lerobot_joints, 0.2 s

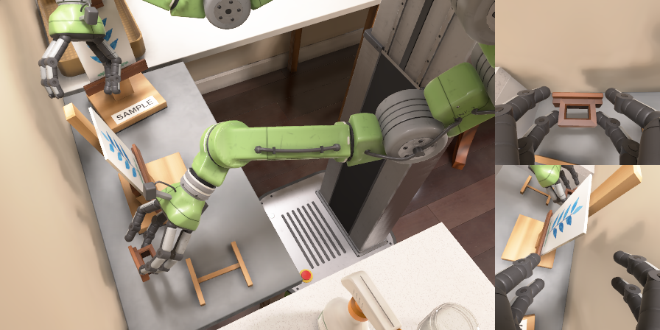R joints 17 5 46 71 101 -141 42, 571 -167 257, 25 64 -73, 89 13 43, 89, tips 18 -53 146, 18 52 147, -18 52 147, -18 -52 147. L joints -23 -36 65 61 124 60 -71, 573 128 109, 77 22 -59, 9 -97 -25, 66, tips 18 41 146, 18 -41 146, -18 -30 151, -18 30 151. Torso joints 770. Base. Camera 529 468 815, -24 -51 -83, -90 43 0
{"right_j1.pos": 16.8, "right_j2.pos": 4.6, "right_j3.pos": 46.1, "right_j4.pos": 71.3, "right_j5.pos": 101.5, "right_j6.pos": -141.3, "right_j7.pos": 42.3, "right_grip.pos": 71, "right_thumb_x.pos": 18.5, "right_thumb_y.pos": -52.9, "right_thumb_z.pos": 146.4, "right_index_x.pos": 18.4, "right_index_y.pos": 52.4, "right_index_z.pos": 146.9, "right_middle_x.pos": -18.4, "right_middle_y.pos": 52.5, "right_middle_z.pos": 146.6, "right_ring_x.pos": -18.4, "right_ring_y.pos": -52.4, "right_ring_z.pos": 146.8, "left_j1.pos": -22.7, "left_j2.pos": -35.6, "left_j3.pos": 65.3, "left_j4.pos": 60.9, "left_j5.pos": 123.7, "left_j6.pos": 60.5, "left_j7.pos": -71.0, "left_grip.pos": 53, "left_thumb_x.pos": 18.4, "left_thumb_y.pos": 41.2, "left_thumb_z.pos": 146.5, "left_index_x.pos": 18.4, "left_index_y.pos": -41.1, "left_index_z.pos": 146.4, "left_middle_x.pos": -18.4, "left_middle_y.pos": -29.7, "left_middle_z.pos": 151.0, "left_ring_x.pos": -18.4, "left_ring_y.pos": 30.3, "left_ring_z.pos": 150.8, "t1.pos": 770.0, "forward.pos": 0.0, "left.pos": 0.0, "turn_left.pos": 0.0}

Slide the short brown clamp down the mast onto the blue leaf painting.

{"right_j1.pos": 17.3, "right_j2.pos": -0.1, "right_j3.pos": 52.2, "right_j4.pos": 71.2, "right_j5.pos": 105.7, "right_j6.pos": -138.3, "right_j7.pos": 56.0, "right_grip.pos": 71, "right_thumb_x.pos": 18.5, "right_thumb_y.pos": -52.2, "right_thumb_z.pos": 145.9, "right_index_x.pos": 18.4, "right_index_y.pos": 52.7, "right_index_z.pos": 146.9, "right_middle_x.pos": -18.4, "right_middle_y.pos": 52.8, "right_middle_z.pos": 146.6, "right_ring_x.pos": -18.4, "right_ring_y.pos": -53.0, "right_ring_z.pos": 146.7, "left_j1.pos": -31.5, "left_j2.pos": -35.5, "left_j3.pos": 63.0, "left_j4.pos": 62.1, "left_j5.pos": 99.8, "left_j6.pos": 68.5, "left_j7.pos": -62.9, "left_grip.pos": 53, "left_thumb_x.pos": 18.4, "left_thumb_y.pos": 41.5, "left_thumb_z.pos": 146.6, "left_index_x.pos": 18.4, "left_index_y.pos": -41.4, "left_index_z.pos": 146.5, "left_middle_x.pos": -18.4, "left_middle_y.pos": -15.1, "left_middle_z.pos": 148.5, "left_ring_x.pos": -18.4, "left_ring_y.pos": 15.9, "left_ring_z.pos": 148.2, "t1.pos": 770.0, "forward.pos": 0.0, "left.pos": 0.0, "turn_left.pos": 0.0}
